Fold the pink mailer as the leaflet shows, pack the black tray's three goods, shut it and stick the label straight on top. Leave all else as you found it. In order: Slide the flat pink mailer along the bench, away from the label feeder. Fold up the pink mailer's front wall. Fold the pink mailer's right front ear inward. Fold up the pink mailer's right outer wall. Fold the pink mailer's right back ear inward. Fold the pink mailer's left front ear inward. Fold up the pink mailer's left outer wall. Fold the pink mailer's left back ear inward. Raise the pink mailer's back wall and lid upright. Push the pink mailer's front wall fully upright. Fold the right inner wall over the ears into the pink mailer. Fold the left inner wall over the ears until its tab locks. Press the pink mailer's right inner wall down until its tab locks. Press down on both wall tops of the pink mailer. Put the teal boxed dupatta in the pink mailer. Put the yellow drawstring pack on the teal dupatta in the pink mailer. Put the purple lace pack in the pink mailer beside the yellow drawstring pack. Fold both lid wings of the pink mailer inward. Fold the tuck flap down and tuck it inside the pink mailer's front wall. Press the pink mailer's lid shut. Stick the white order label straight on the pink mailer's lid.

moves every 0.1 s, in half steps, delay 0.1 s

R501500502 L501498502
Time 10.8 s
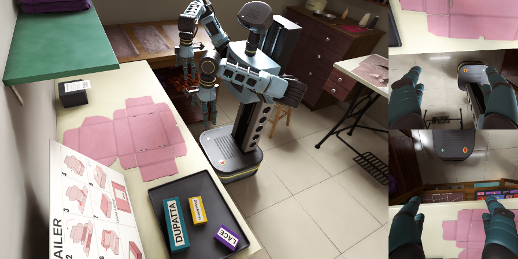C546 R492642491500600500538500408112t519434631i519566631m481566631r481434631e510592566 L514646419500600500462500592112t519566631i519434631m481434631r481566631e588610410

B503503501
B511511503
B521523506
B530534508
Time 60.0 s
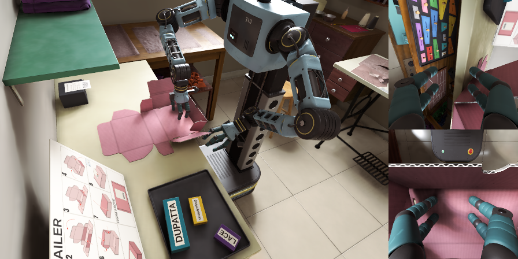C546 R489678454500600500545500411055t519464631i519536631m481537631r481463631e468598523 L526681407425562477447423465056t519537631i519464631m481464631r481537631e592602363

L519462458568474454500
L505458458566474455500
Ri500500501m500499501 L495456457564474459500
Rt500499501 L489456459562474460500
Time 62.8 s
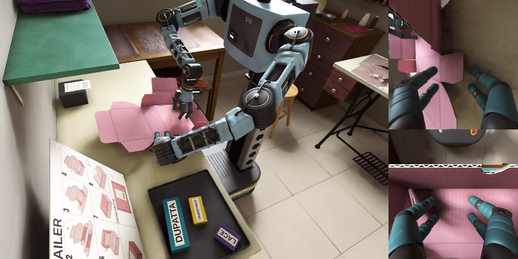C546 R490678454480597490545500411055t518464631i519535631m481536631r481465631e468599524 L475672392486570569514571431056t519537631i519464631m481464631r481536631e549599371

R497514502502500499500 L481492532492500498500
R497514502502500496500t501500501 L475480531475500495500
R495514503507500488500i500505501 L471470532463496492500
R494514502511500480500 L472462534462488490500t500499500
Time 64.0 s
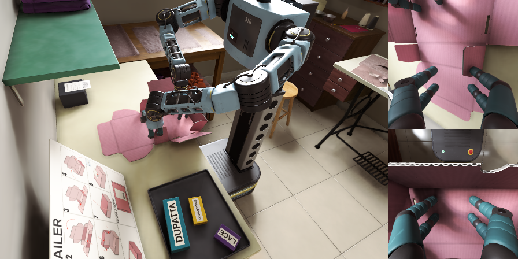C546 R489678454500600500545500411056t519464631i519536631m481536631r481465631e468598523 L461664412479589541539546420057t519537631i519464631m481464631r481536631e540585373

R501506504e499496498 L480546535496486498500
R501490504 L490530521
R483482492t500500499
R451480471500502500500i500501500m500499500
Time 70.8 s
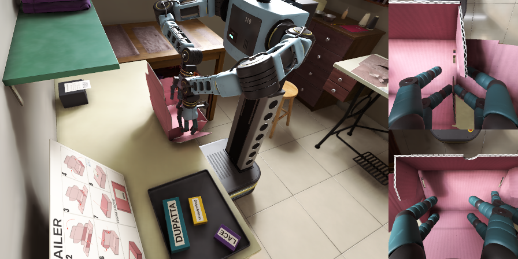C546 R489659452479597488544499410055t519464631i519536631m481535631r481465631e465588523 L497671418494600497544500410041t519529631i519472631m481493627r481507628e541574371

R620490541475504485500
R620498537471504483500
R610522519470504484500
R596550495469504483500
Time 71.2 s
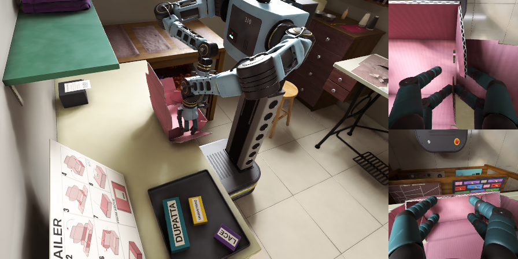C546 R510657458485596475542483411056t519464631i519536631m481536631r481465631e466592526 L497671418494600497544500410041t519529631i519472631m481493627r481507628e541574371

R566580469469504483500
R538594452470502484500e527564508
R506572455478502489500e517536508
R483536465488500493500
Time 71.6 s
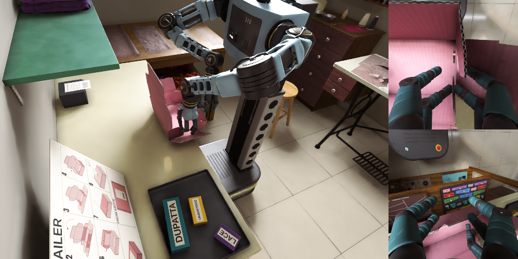C546 R521670452493591459537464414056t519464631i519536631m481536631r481465631e470604527 L497671418494600497544500410041t519529631i519472631m481493627r481507628e541574371

R470506474
R464496476
R464494476
R465494478
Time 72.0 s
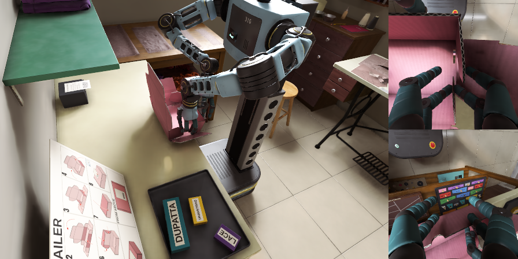C546 R516672447495589456536460416056t519464631i519536631m481536631r481465631e470604527 L497672418494600497544500410041t519529631i519472631m481493627r481507628e541574371

R477494484
hold
R498498497
Rm500501500
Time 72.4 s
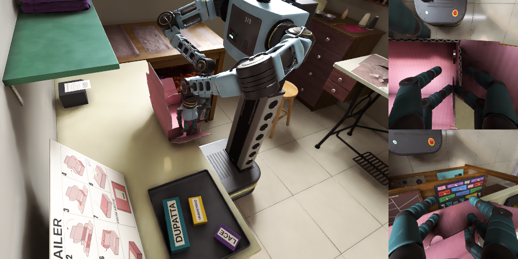C546 R512671444495590456537460416056t519464631i519536631m481535631r481465631e469602527 L497672418494600497544500410041t519529631i519472631m481493627r481507628e541574371

Rm500502500
hold
Lt500491500i500507500r500489495
Lt500483499i500511499m500513493r500486492
Rm500503501 Lt500481498i500516496r500486493
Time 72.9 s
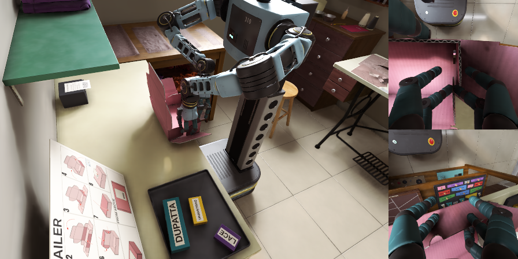C546 R512671444495589456537460416056t519464631i519536631m481535631r481465631e469602527 L497672418494600497544500410038t519527631i519473631m481493627r481507628e541574371

Rm500504501 Lt500481496i500516495
Lt500484496i500515495
Li500512496
Rm500503500 Lt500490496i500512496
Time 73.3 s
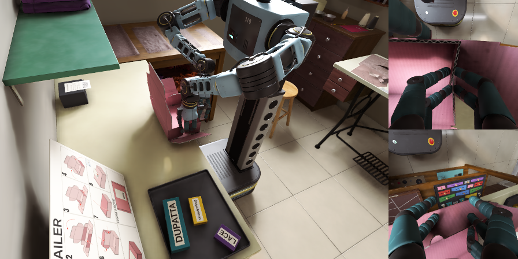C546 R512671444495589456537460416056t519464631i519536631m481536632r481465631e469602527 L497672418494600497544500410000t519505629i519489628m481493627r481507628e541574371

Lt500486494i500513495
hold
Lt500494497
Lt500492494
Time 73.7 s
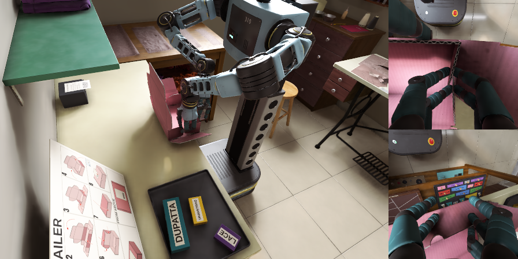C546 R512671444495589456536460416056t519464631i519536631m481537632r481465631e469602527 L497672418494600497544500410000t518502629i519489629m481493627r481507628e541574371

R501500502 Lt500490492
Rm500501499
Lt500490493
hold
